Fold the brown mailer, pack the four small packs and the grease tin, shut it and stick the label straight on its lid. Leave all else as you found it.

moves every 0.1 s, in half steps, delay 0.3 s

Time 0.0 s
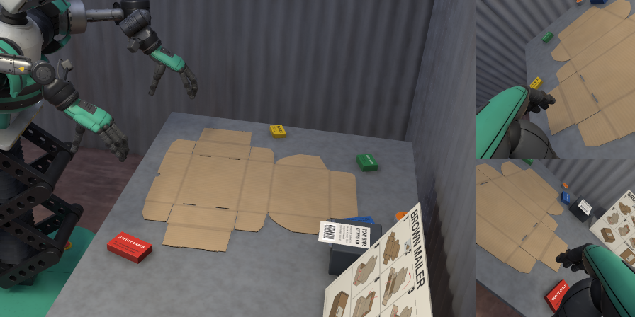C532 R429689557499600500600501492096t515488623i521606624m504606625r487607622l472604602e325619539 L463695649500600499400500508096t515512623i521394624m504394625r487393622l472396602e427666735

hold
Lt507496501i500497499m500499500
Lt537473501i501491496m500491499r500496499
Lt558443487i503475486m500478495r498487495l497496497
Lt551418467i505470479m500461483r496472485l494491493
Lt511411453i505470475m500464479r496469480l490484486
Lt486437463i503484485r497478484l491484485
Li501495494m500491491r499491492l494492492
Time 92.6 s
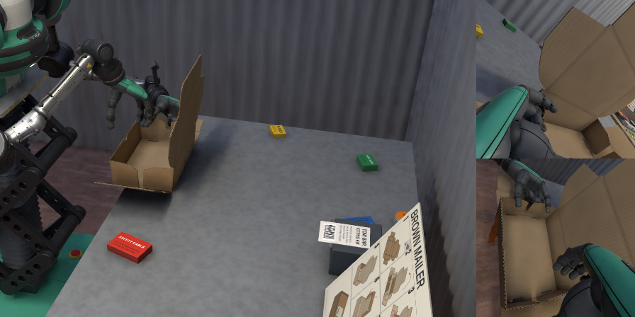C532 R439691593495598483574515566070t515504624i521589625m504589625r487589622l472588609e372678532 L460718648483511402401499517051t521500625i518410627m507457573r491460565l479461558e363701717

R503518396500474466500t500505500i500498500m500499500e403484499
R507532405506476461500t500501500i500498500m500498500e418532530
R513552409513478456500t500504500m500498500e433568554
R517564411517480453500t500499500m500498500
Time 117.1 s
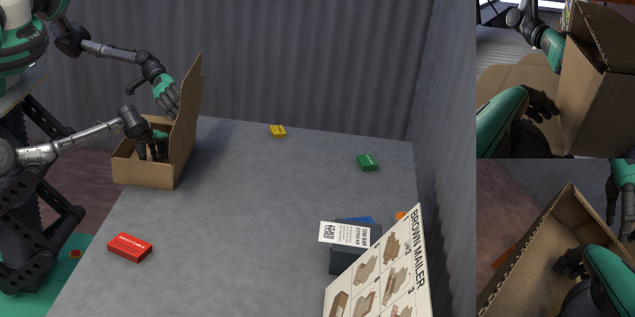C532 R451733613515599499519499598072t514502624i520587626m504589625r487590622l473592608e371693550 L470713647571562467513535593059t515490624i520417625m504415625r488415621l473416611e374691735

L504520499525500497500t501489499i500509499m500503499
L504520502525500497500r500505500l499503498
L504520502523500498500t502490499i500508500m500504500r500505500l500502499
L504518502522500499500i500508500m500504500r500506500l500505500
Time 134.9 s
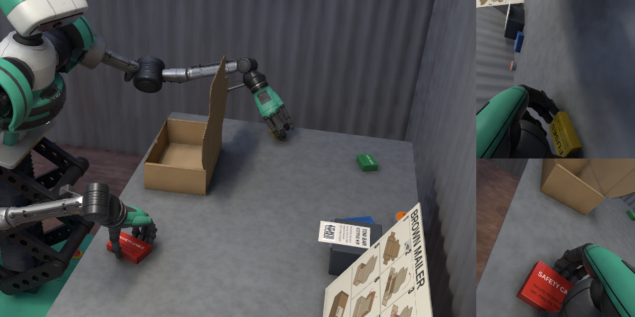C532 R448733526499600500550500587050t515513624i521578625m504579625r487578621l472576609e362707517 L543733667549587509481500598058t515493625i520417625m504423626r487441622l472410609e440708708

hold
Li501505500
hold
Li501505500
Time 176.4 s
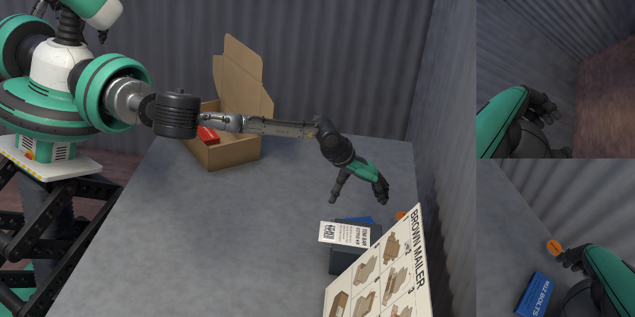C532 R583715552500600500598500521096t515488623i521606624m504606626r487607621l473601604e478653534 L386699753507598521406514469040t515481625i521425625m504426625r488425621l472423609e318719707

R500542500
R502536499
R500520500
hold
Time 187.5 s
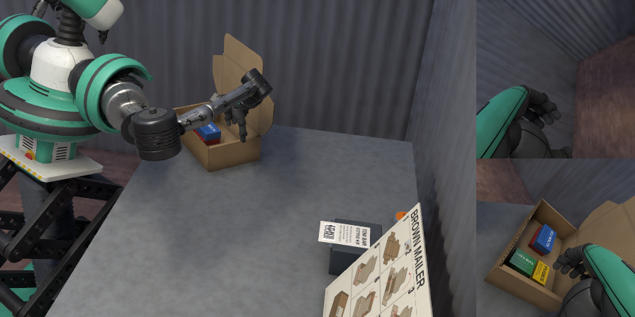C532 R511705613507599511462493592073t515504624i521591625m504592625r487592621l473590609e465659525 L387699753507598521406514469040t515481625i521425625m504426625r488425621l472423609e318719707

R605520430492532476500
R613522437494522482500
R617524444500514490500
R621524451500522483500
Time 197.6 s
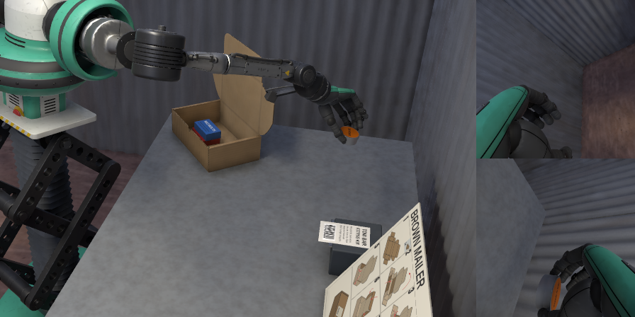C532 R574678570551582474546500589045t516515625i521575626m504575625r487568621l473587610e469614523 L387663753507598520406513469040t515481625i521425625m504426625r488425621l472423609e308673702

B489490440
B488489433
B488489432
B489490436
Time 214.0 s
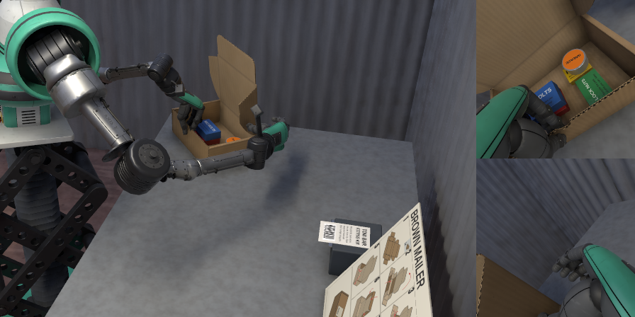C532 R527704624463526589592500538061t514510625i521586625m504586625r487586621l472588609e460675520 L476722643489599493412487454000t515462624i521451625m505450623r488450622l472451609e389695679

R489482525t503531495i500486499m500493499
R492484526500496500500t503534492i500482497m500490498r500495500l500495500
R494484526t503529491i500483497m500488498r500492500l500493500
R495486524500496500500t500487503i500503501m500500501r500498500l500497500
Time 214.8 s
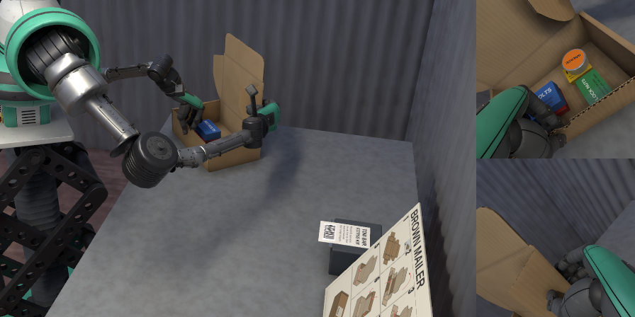C532 R521695636457526586589500545024t515534621i521571625m504574624r487577622l472578609e463672522 L476722643489599493412487454000t515462624i521451625m505450623r488450622l472451609e389695679

R503502515500498500500i500498500m500496500r500496500l500497500
R504502512500498500500i500502501m500497501r500495500l500495500
R504502509500498500500m500496500r500495500l500495500
R502500506m500496500r500495500l500495500
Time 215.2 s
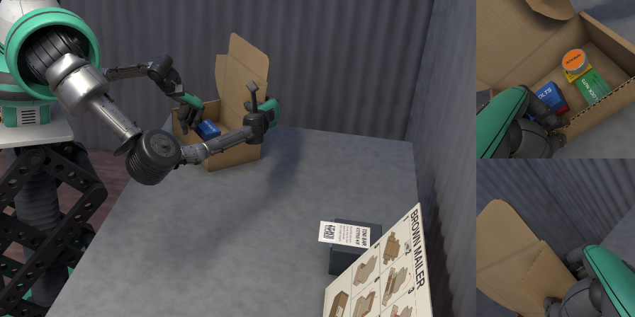C532 R521695640455526586589500546030t514528623i521571625m504574625r487573622l472575609e465673525 L476722643489599493412487454000t515462624i521450625m505450623r487450621l472451609e389694679

R494500502m500495500r500495500l500495500
R488500497m500496501r500495500l500495500
R491502494m500496501r500495500l500495500
Rm500495500r500500499l500495500
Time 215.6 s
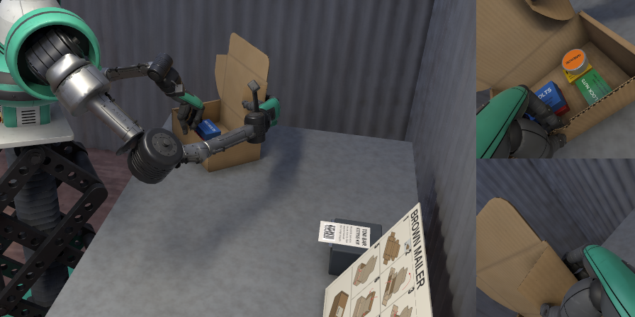C532 R521695641454526585588499547035t515522625i521573626m504570625r487568622l472569609e466673527 L476722643489599493412487454000t515462624i521450625m505450623r487450621l472451609e389695679

Rm500494500r500501499l500499500
Rt501504499i500498499m500498499r500499500l500501500
R501500502t502521495i500490498m500496498r500499500
Rt504537487i500482495m501491495r501496499
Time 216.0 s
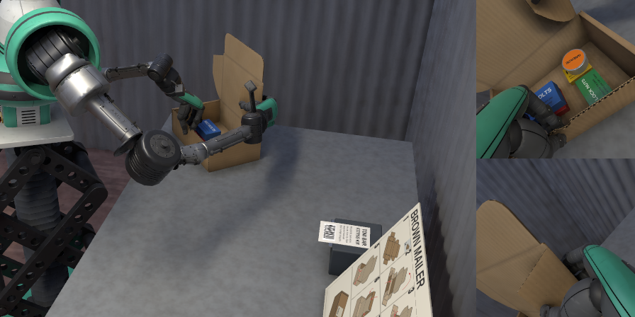C532 R519695640455526585588499547034t514520625i521573626m504565626r487564622l472564609e465673525 L476722643489599493412487454000t515462624i521450625m505450623r487450621l472451609e389695679

Rt505543481i499478493m501487494r501493498l501498500 L497510500t504478491i499512495m500503499r501504498
Rt504528486m501485493r501495498 L497502500t499500500i500501500m500501500r500501500
Rt503522489i499483494m500483493l500497499 L497486502t500501500i500499500m500499500r500499500l500499500
Ri500482494m500482493 L496464505500498500500t500502500i500499500m500498500r500499500l500498500
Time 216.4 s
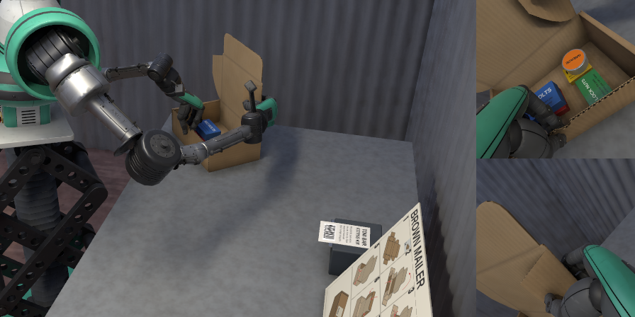C532 R519695640454526585588499547005t516542620i521562623m504562624r488563621l472565609e465673526 L476722643489599493412487454000t515462624i521450625m505450623r487450621l472451609e389695679

Rt502523488i500481493l500498500 L493438525490496490500t500501499i500495500m500498499r500498499l500497500
Rt503526487i500481492m502482492 L484420556473494477500t500501499i500495500m500497500r500497500l500496500e453496547
Ri500480491m503481491 L483426589462492471500t500506500i500485500m500491501r500489500l500490500
L493446609455490469500t500512501i500481500m500485502r500485500l500481500
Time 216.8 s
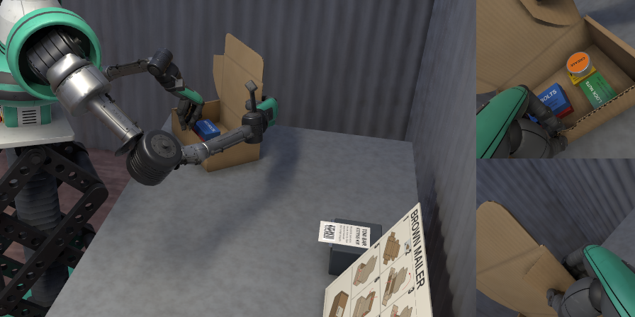C532 R519695641455526585588499547003t516542620i520560623m502559625r488560620l473561608e465673526 L475717644489599491413486453002t515466624i521450625m505448624r487449622l472449609e390694679

Rt504528486i500481492m505481491r500499500l500498500 L503462619454488467500t500516501i500479499m499485501r500482500l499480500
L504466621454488464500t500518500i500480499m499484500r501481500l500480500
L504466621454488464500i500486500m499484500l500487500
Rt503528485i500481491m505481489r501498500l500498500 L504468621455486466500t500507500r501490500l501491500
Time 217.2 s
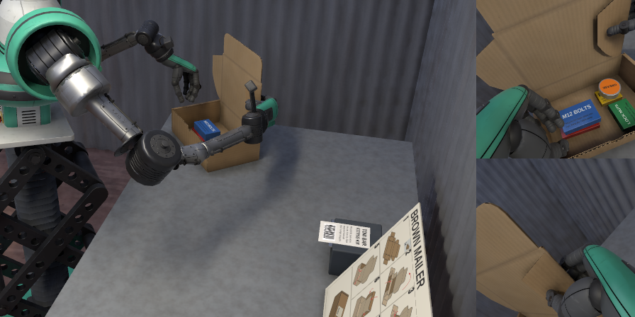C532 R519695640455526585588499547003t516541621i522558623m502558625r488560620l473560609e465673525 L474703663512592463414492450022t515473624i521436626m505436625r487437621l472435610e375694689

L512470618455486466500r500495500l501495499
L524474611456488467500
L548478599462490471500
Rt502528485m498482490r500497499l500498499 L577484585468492474500l500499500
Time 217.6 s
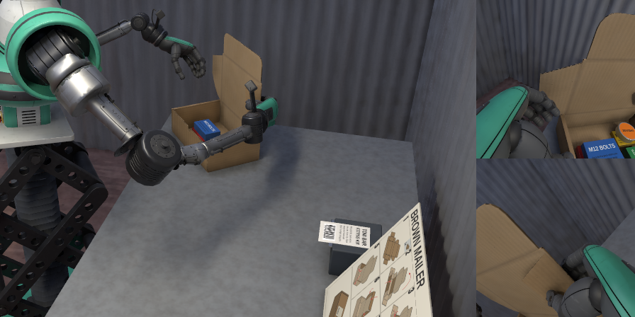C532 R519695640455526585588499547003t515541621i519558624m501558626r487559620l473559609e465673525 L476695686535572440416496445053t515488624i521420625m504420625r488421621l472419610e359692693

L595490572474492474500
L599492561476492478500
L583494521483496483500
R497504500500502503500 L553496461
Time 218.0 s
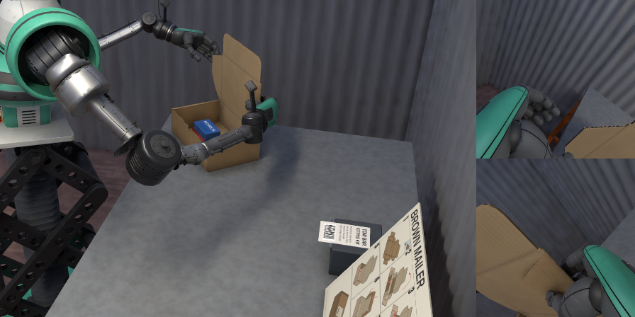C532 R519695640455526585588499547003t515540622i519558624m504558625r488559620l473558609e465673525 L489689709555539426420498440055t515488624i521419626m504418625r487418621l473415609e368692693

R497506500498506501500 L522498435
R494506499498512501500t503528486i501481491m504481490 L490500445
R494506499498514501500 L471500467
R497504500498514501500 L465500476500502500500
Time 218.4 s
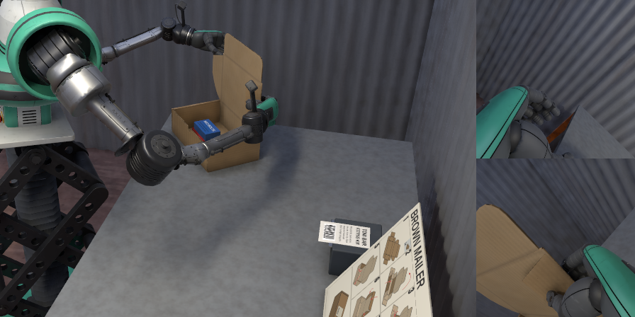C532 R520695640455525586589499546003t514540622i519558623m501557625r488558620l473558609e465673525 L504687710559525424421500439055t515488624i521419626m504418625r487418621l473415609e384690690

R497504500498514501500 L468500474500504500500
R497504500498512501500 L471500467500506500500
R497504500498508501500 L473500460500506500500e477512482
L481500457500506500500t500502500
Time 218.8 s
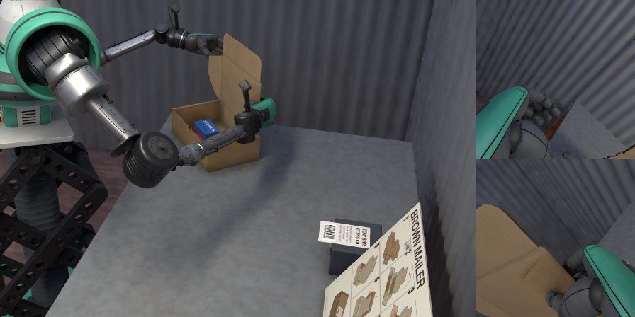C532 R519695640464526590593499538003t514540622i517557623m506557625r488559620l473559609e464673523 L498687703559526424421500439053t515487625i521419626m504418625r487418621l473415609e378694687

Rt502528486m499482490r500496499l500496499 L490500453498508501500t500504500
R501504502500496503500 L500502453498508501500t501505500
R501504502500494503500 L507500455499506498500
R501504502498492501500 L511500457500506500500t501506500
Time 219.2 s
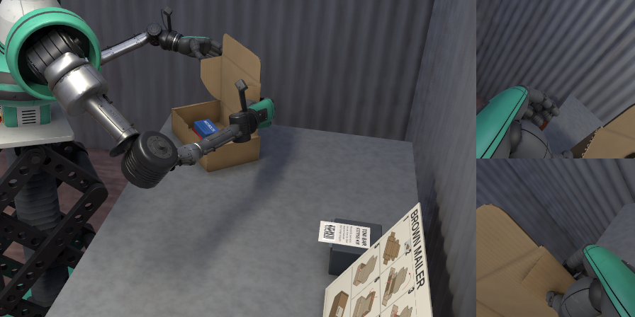C532 R519695640467526591594499534003t514540622i517557623m506557626r488559621l473560609e463672521 L493687694556526421419500442052t514485624i521419626m504418625r487418621l473415609e372697684

R501504502498492501500 L512500462500504500500t501500500i500501500r500503500l500503500
R501504502498492501500 L514500468500504500500t501492500i500504500m500502500
R500504503498492501500 L514500472500504500500t502479498i500510499m500505500r500505500l500505500
R500504503498492501500 L515500477500504500500t503466492i500517497m500509499
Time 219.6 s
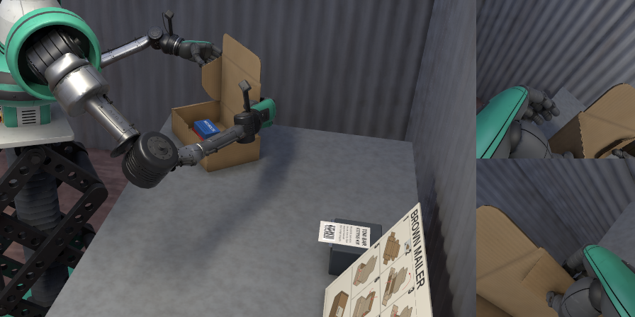C532 R519695640462525589592499540003t514539622i517557623m506557626r488558621l473559609e463673522 L494687685552526419416499446055t515488624i521419626m504418625r487418621l473415609e372698681

R498504501498492501500t501527487i503481491m500482489r500496498 L515500479t503466490i500517496m500511498r500505500l500505500
R498504501498494501500 L515500484500502500500t503472489i500515496m500511497r500507500l500507500
R500504503t500515495i503489496m501490496r500498499l500499500 L517500485t501490497i500512498m500508499l500507500
R502506503498498501500t501501500i501500500m504500500r500501501l500501500e505496504 L517500485500504500500t500501502i500507500r500508500l500508500
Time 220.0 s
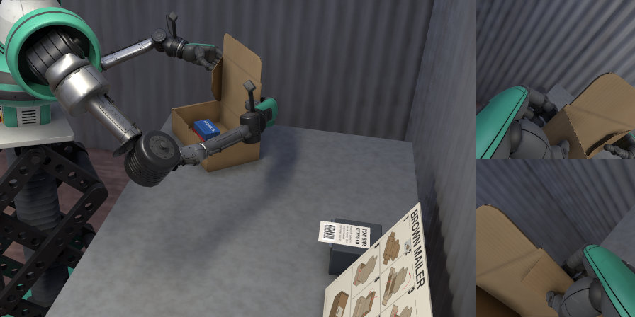C532 R519695640456526586589499545003t514539622i517557623m505557626r488558621l473558609e464673525 L497687679550526417414500449023t516466622i521431624m504425624r487423621l473421609e374698680

Rt501500499i501501500m504501500e507496502 L518498487t499505503i500508499m500503501r500507500l500507500
R500504500t500500499i499502500m501502500r500502500l500503500 L516500488500504500500t500504503i500505500r500507500l500507500
R500502497500502500500t500502499i499500500m501500500l500501500 L514500492t500497500i500506499m500502501
R500500493t500501500i499501500m501501500l500501500 L512500493500502500500i500503500m500502501r500503500l500503500
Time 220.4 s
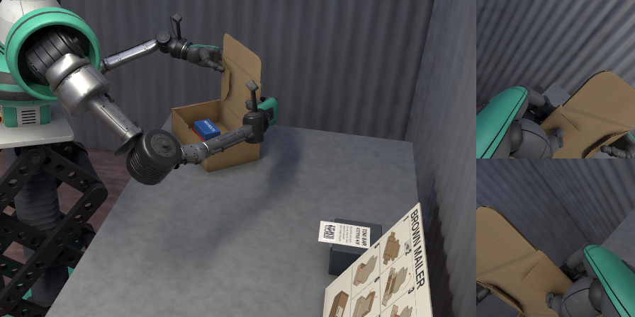C532 R520695640454526585588500548005t514537623i518557623m505557626r487558621l473558609e465673526 L500687676548525416413500450005t516456619i521438624m504434623r487431621l473430609e377698680

R498500487500502500500t500493501i500508501m501508500r500507501l500509500 L511500495t502485494i500508497m500505499r500503500l500502500
R497500485500504500500t500488501i500514501m500509499r500509501 L509500496t502484493i500509496r500502500
R498500484t500489501i501511501m499506499r500507501l500509500 L503500498t503480490i499512495m500505498
R500498483500504500500t500487501i501509501m499506500r500507500l500508500 L495500496500502500500t503483492r500504499
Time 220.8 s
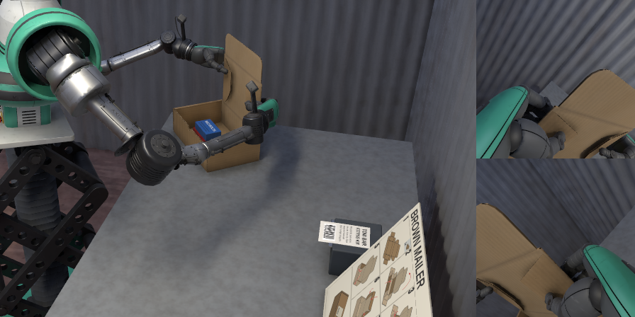C532 R520695639455526585588500547009t515536623i517559624m505560626r487560620l473559609e465673525 L503687675546525415412500452006t515460621i521440624m504437624r487437621l473435609e381697680

R502498479t501490501i501506501m499503500 L492500496t503480490i499515494m500505498r501505498
R504500475500504500500t501490500i501505500m500505500r500506500l500507500 Lt503484492i500513495m500504498
R509500471t501493500i502505500m500505500r500506500l500506500 Lt504480490i500515494m501505498r501506498
R514500468500504500500t501494500i502504500m500505500r500506500l500505500 Lt504476487i499517493m501506497
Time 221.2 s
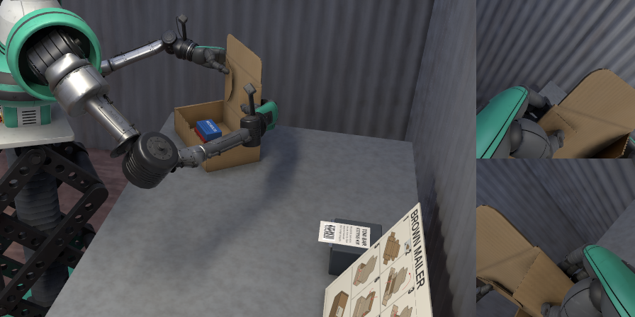C532 R520695636457526587590500544036t514521624i518572625m504570626r487570621l473572609e463672522 L503687674546525415412500453003t515457621i520440624m504438624r487438622l473436609e381697680

R522500466501504502500t500498500i502505500m500506500r500506500l500505500 Lt504475485i499518492
R532498462500504500500t500499500i501505500m500507500r500506500l500506500 Lt505472485i499521492m500510497l500502500
R537500456500504500500i500503500e501492494 Ll500504500
R537500448e500492493 Lr500506498
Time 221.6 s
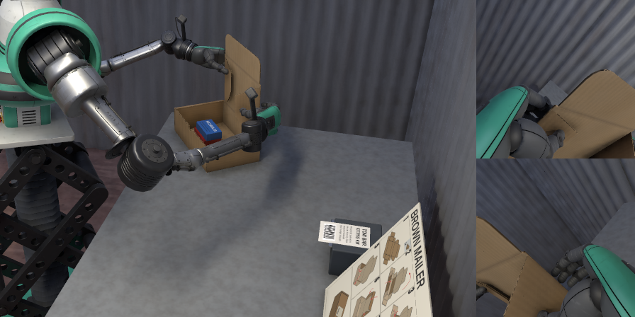C532 R522695629460526588591500542051t515512624i520578625m504576626r487577621l473579609e462672518 L503687674546525415412500453003t515457621i521440624m505439623r488438621l473436609e381697680

R547482466493490498500t500498500i500503500m500503500r500504500l500504500e522486516 Lt504470483l500502500
R564454500476472495500l500502500e564472567 Lt503472485i494517492m500507497l500502500
R567426538460470492500l500502500e582446589 Lt503473486m500506497l501502499
R547410565450484489500 Lt502480491i495514494m500504498r500504499
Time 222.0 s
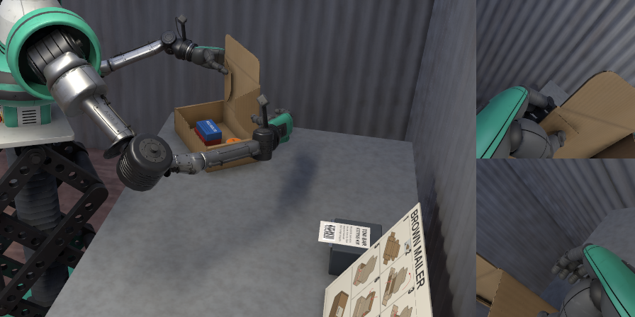C532 R530695620461527588591500541056t515511624i521582625m504582626r487582621l473584609e461670516 L503687674546525415412500453002t517459622i526442624m504441624r488440621l473438609e381697679

R524402577447496485500 Lt504476488i497516492m500506497
R510402582447500482500 Lt504473486i497519492m501507497r501505498l501500500
R491422589451500481500 Lt505469482i497521490m501508496r501506498
R463454602458500484500
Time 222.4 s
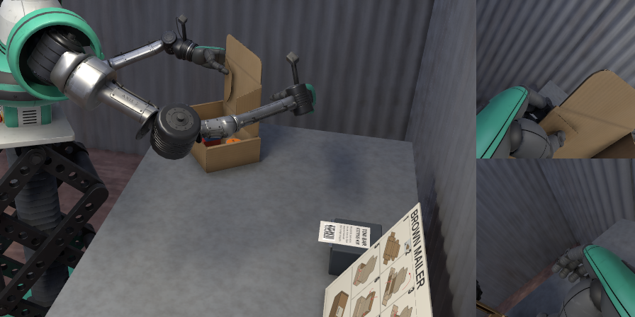C532 R542680628450553569584510554060t515510624i521585625m504584626r487585621l472587609e475660532 L503687674546525415412500453003t516459622i522442624m504440624r487440621l473439609e381697679

R443476609465498486500 Lt506468482i497523490m500510496
R436482609466496488500e507450584 Lt504467481i491522489
R435480604466496488500
R435480604465496486500 Lt504471484i495521489m500509496
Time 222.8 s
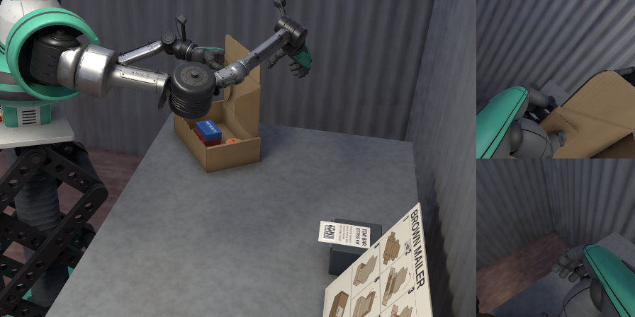C532 R538668647458578546585517549060t515510624i521585625m504584626r487585621l473587609e484643547 L503688674546525415412499453002t518459622i529443624m505441624r488440621l474439609e381697679

R449486582475498489500 Lt506468482i497523489m501510496
R475494541488498494500
Li499522489
R500498497500500500500 Ll499501500
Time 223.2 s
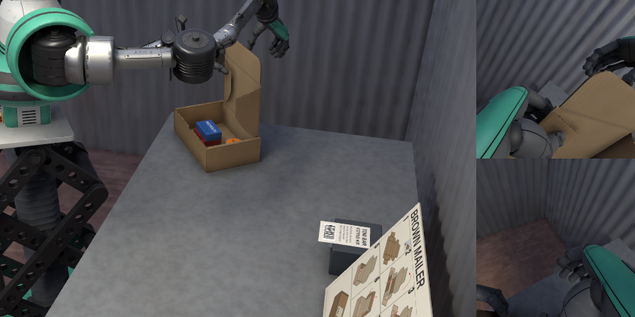C532 R525664669465591524586521547060t515510624i521585625m504584626r487585621l473587609e483633568 L503687674546525415412500453002t515458622i521442624m504441624r488440622l474439609e381697679

L499500498
hold
hold
Li496523489m500510495l501502500
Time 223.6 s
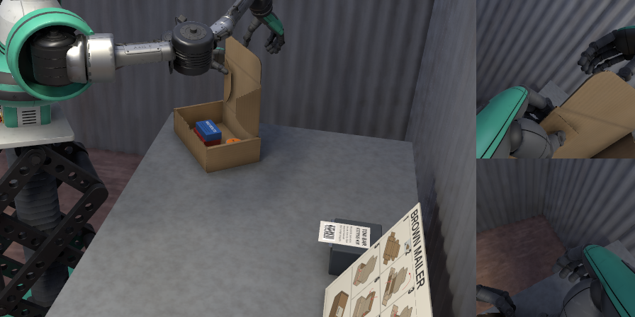C532 R524664672467592521586521546060t515510624i521585625m504584626r487585621l473587609e482631574 L503687674546525415412500453002t516459622i523442625m505441624r488440622l473439609e381697679

L499498498
hold
R498500501
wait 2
R484498475500506500500 L499500498500496500500
